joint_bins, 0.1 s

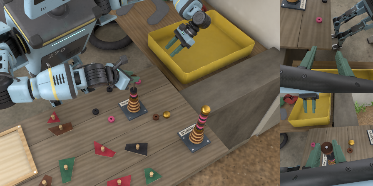R joints 138 25 -98 91 -44 43 -39, 532 66 233, 0 80 -60, 100 0 0, 28. L joints 142 73 -117 87 140 -93 80, 443 389 116, -27 -65 -71, -93 37 1, 48. Torso joints 356. Base. Camera 1081 -412 1033, -46 43 -78, 67 74 1

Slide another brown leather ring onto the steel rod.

128 128 128 128 128 127 128 45 128 128 128 128 128 128 128 110 128 128 128 128
